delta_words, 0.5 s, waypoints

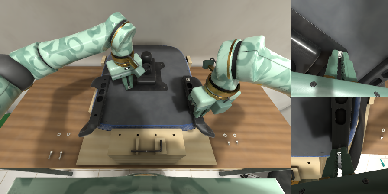R 178 353 188, 0 100 0, 97 0 26, 9. L -69 370 324, 1 100 -1, -90 0 -43, 9. Base. Head 0 54. Camera 1387, 0 81 58, 100 0 0

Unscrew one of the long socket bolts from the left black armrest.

R right 1 down 1 near 1 ccw 63 close 9 L right 0 ccw 63 tipleft 1 close 9 B500500500
